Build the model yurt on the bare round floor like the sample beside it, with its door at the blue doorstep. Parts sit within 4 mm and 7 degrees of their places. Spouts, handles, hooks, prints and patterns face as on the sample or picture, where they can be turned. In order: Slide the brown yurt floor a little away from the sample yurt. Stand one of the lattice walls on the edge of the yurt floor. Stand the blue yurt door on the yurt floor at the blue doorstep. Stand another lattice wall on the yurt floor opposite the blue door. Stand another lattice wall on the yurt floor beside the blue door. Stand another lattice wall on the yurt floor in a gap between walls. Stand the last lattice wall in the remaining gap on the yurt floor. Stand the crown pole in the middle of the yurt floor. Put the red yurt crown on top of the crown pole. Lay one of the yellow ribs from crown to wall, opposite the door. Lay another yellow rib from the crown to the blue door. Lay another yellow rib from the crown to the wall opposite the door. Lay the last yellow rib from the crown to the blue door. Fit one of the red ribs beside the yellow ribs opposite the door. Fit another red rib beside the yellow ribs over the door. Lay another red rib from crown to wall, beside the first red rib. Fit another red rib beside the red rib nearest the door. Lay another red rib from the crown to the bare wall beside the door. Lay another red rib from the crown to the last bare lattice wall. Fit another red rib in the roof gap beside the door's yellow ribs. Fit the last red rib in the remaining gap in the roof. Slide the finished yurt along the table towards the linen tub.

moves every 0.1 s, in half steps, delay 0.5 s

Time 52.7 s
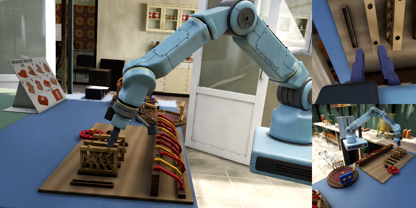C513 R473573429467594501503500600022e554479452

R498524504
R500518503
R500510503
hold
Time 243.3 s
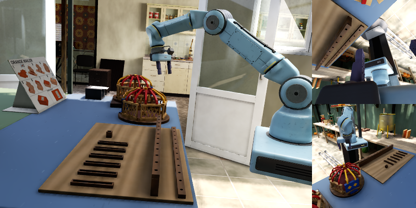C513 R508538582519597484564500576072e561476539

hold
hold
hold
hold
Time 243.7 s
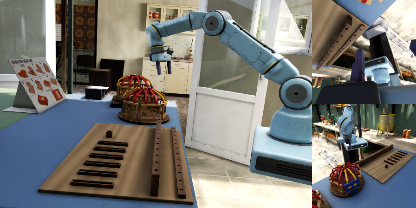C513 R508538582519597483565500576072e560476539

hold
hold
hold
hold
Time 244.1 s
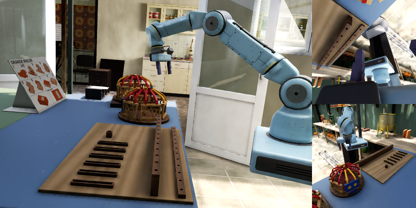C513 R508538582519597483565500576072e560476539

done
